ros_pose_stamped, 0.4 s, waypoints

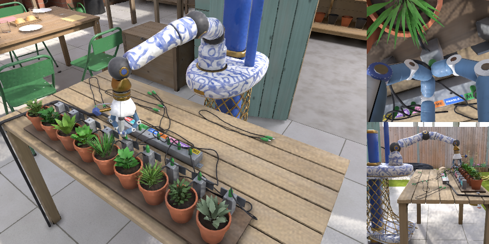R 691 27 118, 11 1 -99, -79 -60 -9, 2, tips 0 -3 133, 12 7 132, -10 6 132. Base. Camera 1183 677 736, -64 -49 -58, -60 80 -1
pose: {position: {x: 0.6914, y: 0.0272, z: 0.1184}, orientation: {x: -0.894, y: 0.445, z: -0.046, w: 0.029}}
gripper: {position: 0.0023}
thumb: {thumb_x: 0.0000, thumb_y: -0.0026, thumb_z: 0.1326}
index: {index_x: 0.0119, index_y: 0.0065, index_z: 0.1325}
middle: {middle_x: -0.0097, middle_y: 0.0057, middle_z: 0.1319}
base: {forward: 0.0000, left: 0.0000, turn_left: 0.000}

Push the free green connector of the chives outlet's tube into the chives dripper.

pose: {position: {x: 0.6906, y: 0.0284, z: 0.1130}, orientation: {x: -0.897, y: 0.441, z: -0.006, w: 0.012}}
gripper: {position: 0.0000}
thumb: {thumb_x: 0.0000, thumb_y: 0.0005, thumb_z: 0.1311}
index: {index_x: 0.0070, index_y: 0.0040, index_z: 0.1313}
middle: {middle_x: -0.0084, middle_y: 0.0049, middle_z: 0.1312}
base: {forward: -0.0001, left: 0.0002, turn_left: 0.000}
